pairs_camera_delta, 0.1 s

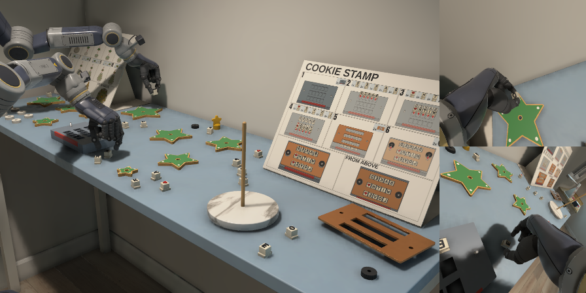R -308 -4 1286, 0 94 34, 99 6 -16, 21, tips 16 22 124, 15 72 125, 7 44 74, -10 41 66, -21 39 60. L -238 -206 1688, 20 96 17, -63 26 -73, 3, tips 16 -34 124, 16 -60 125, 6 -45 63, -10 -43 56, -22 -42 51. Base. Camera 473, 0 -94 -34

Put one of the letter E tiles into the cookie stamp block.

R: position x=+1 y=+9 z=+3 rotation rx=+0.3 ry=+0.1 rz=+0.0 grip=-5 thumb thumb_x=+0 thumb_y=+4 thumb_z=+0 index index_x=+0 index_y=-3 index_z=+0 middle middle_x=+0 middle_y=+0 middle_z=+0 ring ring_x=+0 ring_y=+0 ring_z=+0 little little_x=+0 little_y=+0 little_z=+0 | L: position x=+0 y=+0 z=+0 grip=-3 thumb thumb_x=+2 thumb_y=-16 thumb_z=-5 index index_x=+2 index_y=+16 index_z=-6 middle middle_x=+0 middle_y=+0 middle_z=+0 ring ring_x=+0 ring_y=+1 ring_z=+0 little little_x=+1 little_y=+1 little_z=+0 | base forward=+0 left=+0 turn_left=+0.0
